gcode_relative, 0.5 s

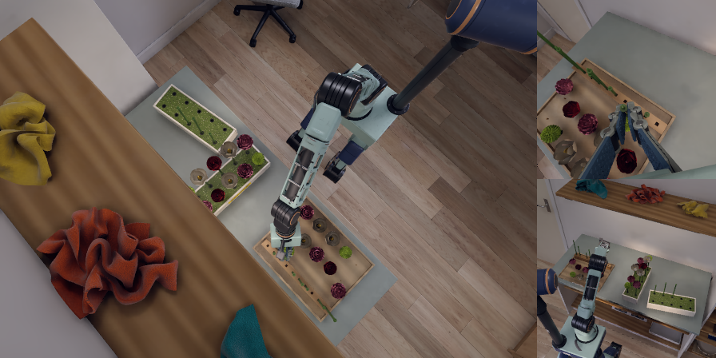R 670 180 168, 36 36 -86, 70 -71 0, 7. Base. Camera 647 80 1260, -13 -12 -98, -66 75 0

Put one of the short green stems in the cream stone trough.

G91 G1 X-52.2 Y-86.9 Z56.8 A0.0 B0.0 C0.0 S0.0
